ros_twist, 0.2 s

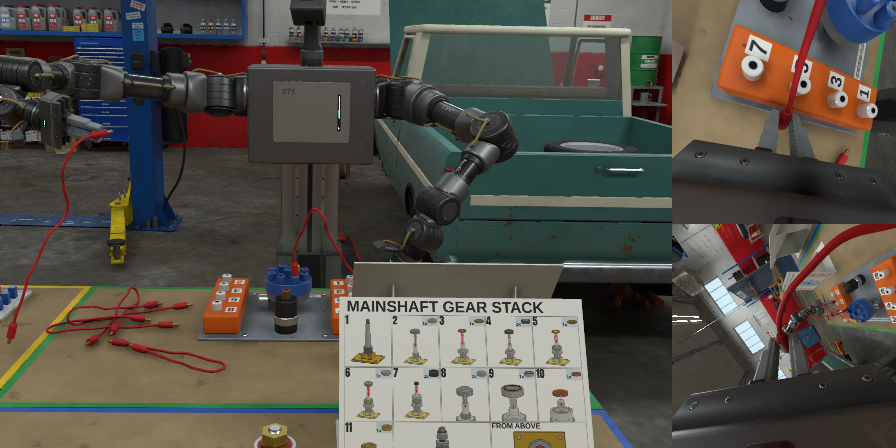R 546 -473 483, 22 95 -23, -32 -15 -93, 15. L 468 158 69, -16 -52 -84, -98 -3 20, 15. Base. Camera 2073 -21 697, -96 5 -26, 4 100 2

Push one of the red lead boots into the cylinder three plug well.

right_twist: {linear: {x: 0.000, y: 0.000, z: 0.000}, angular: {x: 0.00, y: 0.00, z: 0.00}}
right_gripper: {position: 0.000}
left_twist: {linear: {x: 0.000, y: 0.000, z: 0.000}, angular: {x: 0.00, y: 0.00, z: 0.00}}
left_gripper: {position: 0.000}
cmd_vel: {linear: {x: 0.000, y: 0.000}, angular: {z: 0.00}}
